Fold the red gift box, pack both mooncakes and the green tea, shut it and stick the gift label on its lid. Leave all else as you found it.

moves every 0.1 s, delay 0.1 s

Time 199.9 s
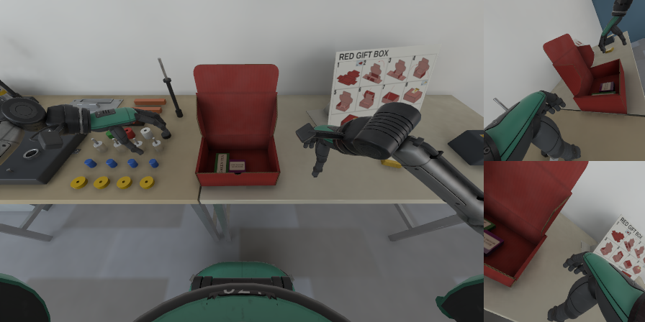C553 R552587318500600500506500600084t515497625i522596625m504596625r488597622l472598606e614565244 L431583333535593512429534438080t515501625i521406625m504406625r488406622l472404607e378563234 E500545

R552502506500505500500
R552502507500505500500
R551501509500504500500e510479472
R551502510500504500500
R552503510500505499500
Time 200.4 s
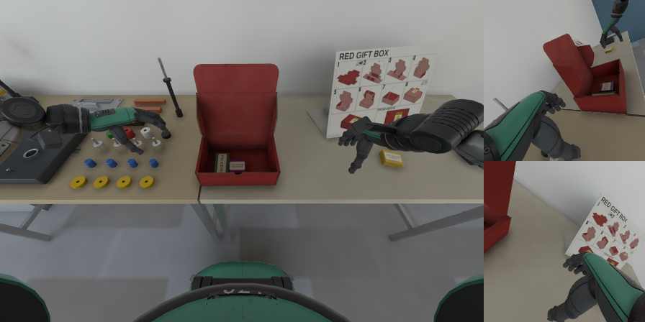C553 R578587323499600500513500599084t515497625i522596625m504596625r488597622l472598606e623552228 L431582333535593512429534438080t515501625i521406625m504406625r488406622l472404607e378563235 E500545

R552504511500505499500
R551503513500505500500
R550503514500505500500
R549504515500504499500
R549504517500504499500
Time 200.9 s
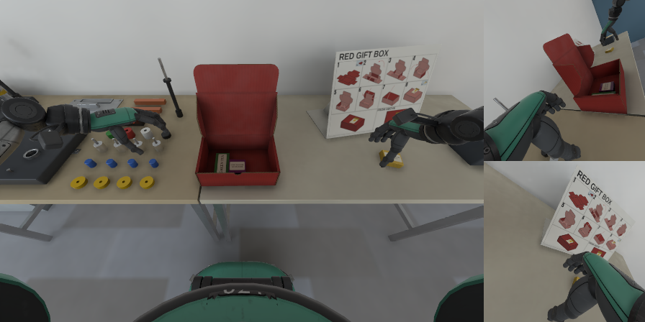C553 R605589330500600500522500598084t515497625i522596625m504596625r488597622l472598606e621556225 L431582333535593512429534438080t515501625i521406625m504406625r488406622l472404607e378563234 E500545

R549504518500504500500e505487509
R549503519500504500500
R548504520500504500500
R544503520500504499500
R528502512501503499500
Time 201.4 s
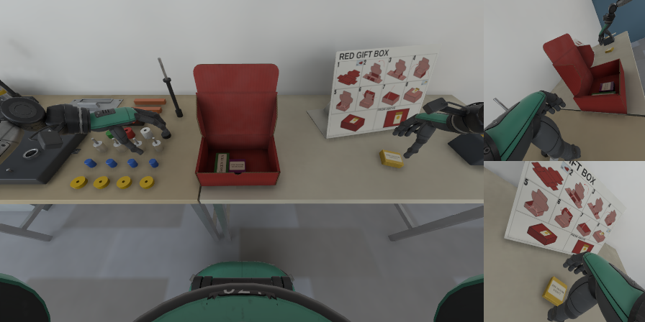C553 R630591340499600499529501596084t515497625i522596625m504596625r488597622l472598606e624547232 L431582333534593512429534438080t515501625i521406625m504406625r488406622l472404607e378563234 E500545

R511500505
hold
hold
hold
hold
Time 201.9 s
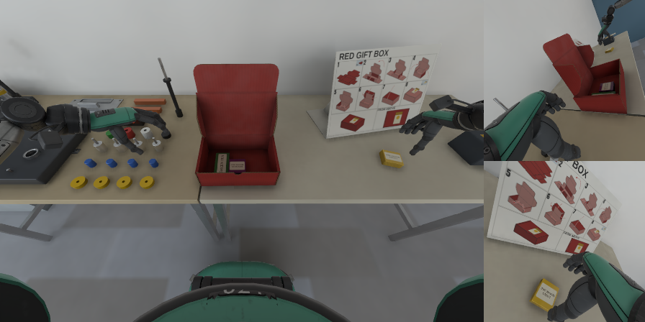C553 R633591341500600500530500595084t515497625i522596625m504596625r488597622l472598606e624546233 L431582333534593512429534438080t515501625i521406625m504406625r488406622l472404607e378563234 E500545

R499500500
hold
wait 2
R497521500
R494540500
R495542499
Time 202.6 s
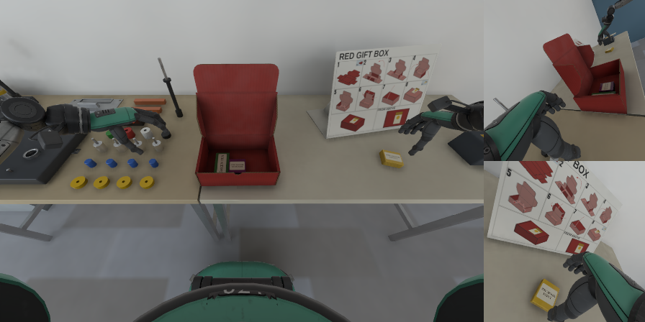C553 R632597341500600500530500595084t515497625i522596625m504596625r488597622l472598606e623550233 L431582333534593512429534438080t515501625i521406625m504406625r488406622l472404607e378563235 E500545

R498530500
R499523500
R499518500
R499513500
R500508500
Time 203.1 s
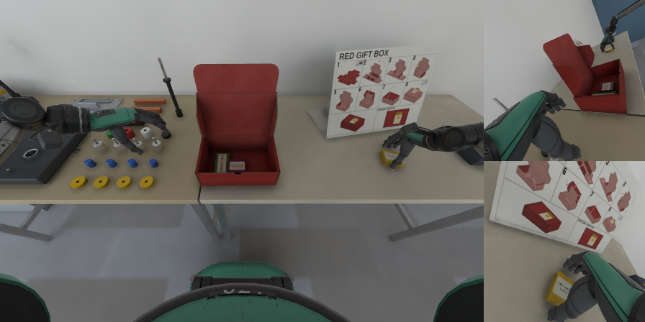C553 R631611341500600500530500595084t515497625i522596625m504596625r488597622l472598606e621556234 L431582333534593512429534438080t515501625i521406625m504406625r488406622l472404607e378563234 E500545

R500504500
hold
hold
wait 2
R501501499
hold
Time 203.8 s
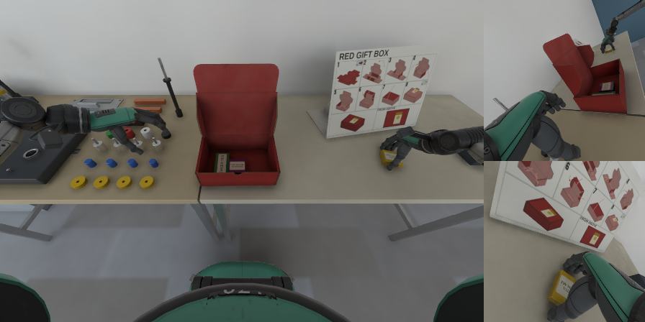C553 R631613341500600501530499595084t515497625i522596625m504597625r488597622l472598606e621556234 L431582333534593512429534438080t515501625i521406625m504406625r488406622l472404607e378563234 E500545

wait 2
Rt500504500i499495500m499495500r500495500l500496502
hold
Rt500504500i500495500m500495500r500495500l500496502
Rt500504500i500495500m500495500r500495500l500496502
Rt500504500i500495500m500495500r500495500l500496501
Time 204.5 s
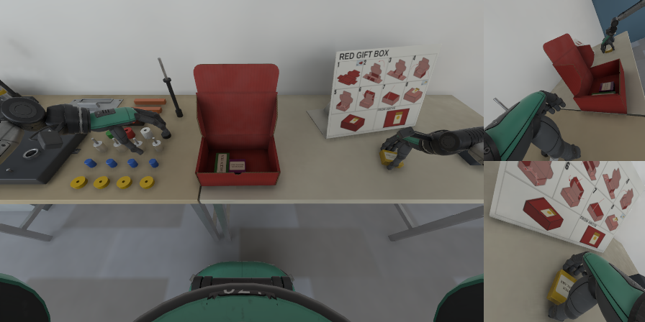C553 R631613341500600501530499595076t515501625i521590625m504593625r488591622l472593608e621556233 L431582333534593512429534438080t515501625i521406625m504406625r488406622l472404607e378563234 E500545

R500500500t500504500i500495500m500495500r500495500l500495501
Rt500504500i500495500m500495501r500495500l500496500
Rt500504500i500495500m500495501r500495500l499499499
Rt500504500i500495500m500495500r500495500l499502499
Rt500504500i500495500m500495500r500495500l499503498
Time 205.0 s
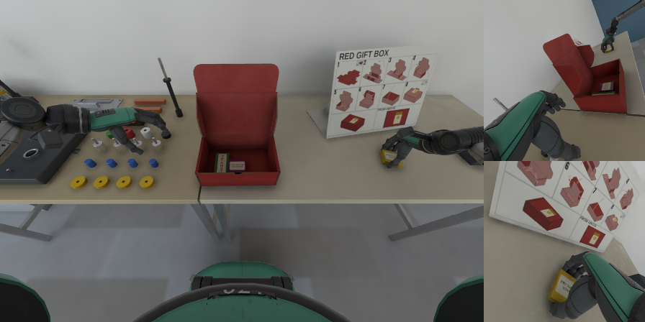C553 R631612341500600501530499595062t515507625i521582625m504587626r488583622l473583611e621556234 L431582333534593512429534438080t515501625i521406625m504406625r488406622l472404607e378563234 E500545

Rt500504500i500495500m500495500r500495500l499503498
Rt500499500i501500500m500495500r500495500l499503498
Ri500501500m500495500r500499500l499508498
Rm500495500r500501500
Rm500495500
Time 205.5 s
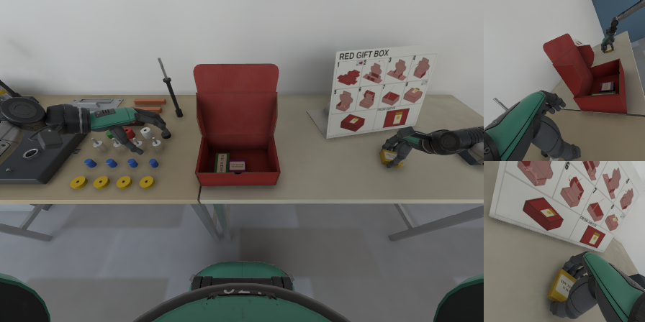C553 R631613341500600500530500595058t515507625i521580625m504580625r488578622l473586610e621556234 L431582333534593512429534438080t515501625i521406625m504406625r488406622l472404607e378563234 E500545

Rm500495500
Rt500503500i500499500m500499500
Rt500508500i500496500r500499500
Rt500513499i500494499m500499499
Rm500498499
Rt500512499i500493499m500495499r500498500
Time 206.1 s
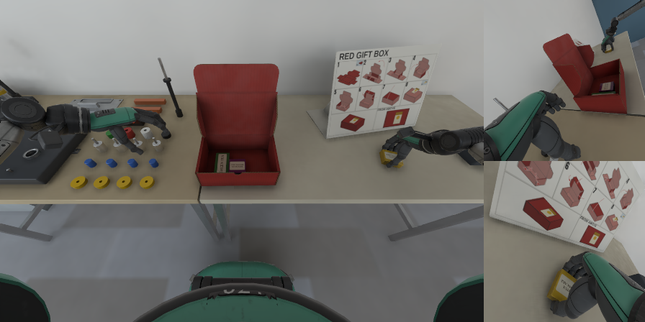C553 R631613341500600500530500595053t515510624i521579625m504578625r488578622l472590609e621556234 L431582333534593512429534438080t515501625i521406625m504406625r488406622l472404607e378563234 E500545

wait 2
R500489500
R500476499
R501460500
R500451499
R500453499
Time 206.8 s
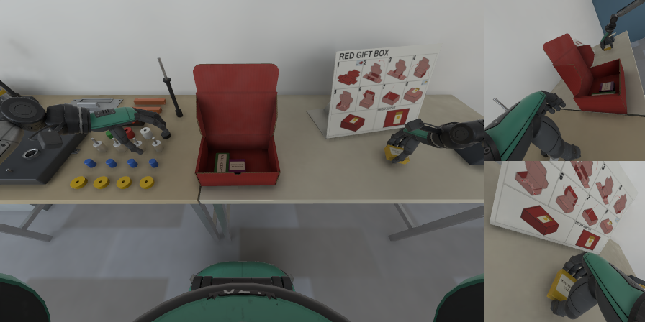C553 R631601341500600500530500595053t515510624i521578625m504578625r488578622l472590609e623550233 L431582333534593512429534438080t515501625i521406625m504406625r488406622l472404607e378563234 E500545

R499463499
R494478498
R487490495500499500500
R478497491500498500500
R470497489500498500500
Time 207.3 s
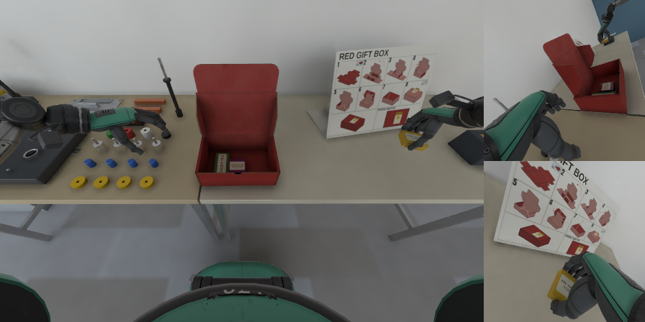C553 R627588340500600500529500596053t515510624i521578625m504578625r488578622l472590609e624547231 L431582333534593512429534438080t515501625i521406625m504406625r488406622l472404607e378563234 E500545

R461497486500497500500
R455498484499496500500
R451499484499496500500
R448498484500496500500
R447498484500496500500e500499499
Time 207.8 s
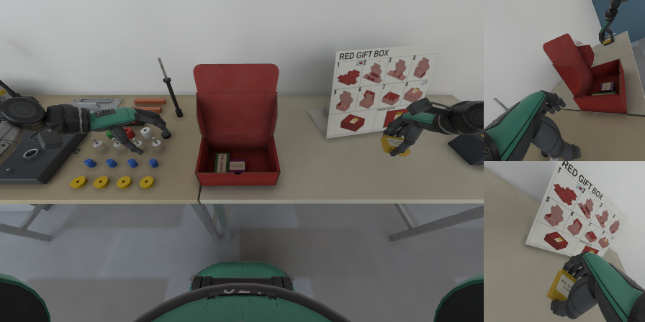C553 R605587332501600500523500597053t515510624i521578625m504578625r488578622l472590609e622553227 L431582333534593512429534438080t515501625i521406625m504406625r488406622l472404607e378563234 E500545

R447498485500496500500e502493503
R446499486500496500500e504487509
R445499486500496501500
R445499487500496501500e502487521
R446498488500495501500e494510525
